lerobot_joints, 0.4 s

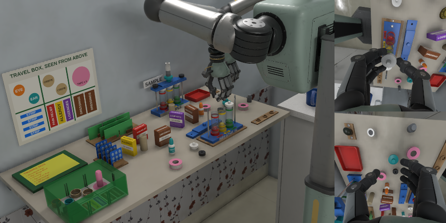R joints 104 35 -125 92 -62 10 -40, 566 -240 1039, 0 1 -100, -99 -13 0, 47, tips 0 -33 145, 23 31 146, 0 32 147, -23 31 147. L joints 103 12 -108 116 -71 7 15, 393 10 1086, -3 0 -100, 100 4 -3, 30, tips 0 22 144, 23 -16 145, 0 -26 147, -23 -16 145. Torso joints 901. Base. Camera -643 1193 1759, 68 -59 -42, -68 -73 -6
{"right_j1.pos": 104.1, "right_j2.pos": 34.6, "right_j3.pos": -124.7, "right_j4.pos": 92.5, "right_j5.pos": -62.4, "right_j6.pos": 10.2, "right_j7.pos": -40.3, "right_grip.pos": 37, "right_thumb_x.pos": 0.0, "right_thumb_y.pos": -33.1, "right_thumb_z.pos": 145.1, "right_index_x.pos": 23.0, "right_index_y.pos": 31.0, "right_index_z.pos": 146.5, "right_middle_x.pos": 0.0, "right_middle_y.pos": 31.8, "right_middle_z.pos": 146.8, "right_ring_x.pos": -23.0, "right_ring_y.pos": 31.0, "right_ring_z.pos": 146.5, "left_j1.pos": 103.5, "left_j2.pos": 12.2, "left_j3.pos": -108.0, "left_j4.pos": 116.3, "left_j5.pos": -70.5, "left_j6.pos": 6.9, "left_j7.pos": 15.1, "left_grip.pos": 24, "left_thumb_x.pos": 0.0, "left_thumb_y.pos": 21.9, "left_thumb_z.pos": 144.0, "left_index_x.pos": 23.0, "left_index_y.pos": -15.8, "left_index_z.pos": 145.0, "left_middle_x.pos": 0.0, "left_middle_y.pos": -26.1, "left_middle_z.pos": 147.1, "left_ring_x.pos": -23.0, "left_ring_y.pos": -15.6, "left_ring_z.pos": 145.3, "t1.pos": 900.6, "forward.pos": 0.0, "left.pos": 0.0, "turn_left.pos": 0.0}

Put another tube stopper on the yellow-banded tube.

{"right_j1.pos": 104.0, "right_j2.pos": 34.5, "right_j3.pos": -124.7, "right_j4.pos": 92.4, "right_j5.pos": -62.4, "right_j6.pos": 10.2, "right_j7.pos": -40.3, "right_grip.pos": 37, "right_thumb_x.pos": 0.0, "right_thumb_y.pos": -32.9, "right_thumb_z.pos": 145.2, "right_index_x.pos": 23.0, "right_index_y.pos": 31.3, "right_index_z.pos": 146.6, "right_middle_x.pos": 0.0, "right_middle_y.pos": 31.8, "right_middle_z.pos": 146.8, "right_ring_x.pos": -23.0, "right_ring_y.pos": 31.3, "right_ring_z.pos": 146.6, "left_j1.pos": 103.1, "left_j2.pos": 9.0, "left_j3.pos": -108.4, "left_j4.pos": 114.8, "left_j5.pos": -69.3, "left_j6.pos": 6.7, "left_j7.pos": 14.4, "left_grip.pos": 12, "left_thumb_x.pos": 0.0, "left_thumb_y.pos": 15.2, "left_thumb_z.pos": 141.5, "left_index_x.pos": 23.0, "left_index_y.pos": -16.3, "left_index_z.pos": 145.1, "left_middle_x.pos": 0.0, "left_middle_y.pos": -14.0, "left_middle_z.pos": 144.0, "left_ring_x.pos": -23.0, "left_ring_y.pos": -16.1, "left_ring_z.pos": 145.4, "t1.pos": 901.1, "forward.pos": 0.0, "left.pos": 0.1, "turn_left.pos": 0.0}
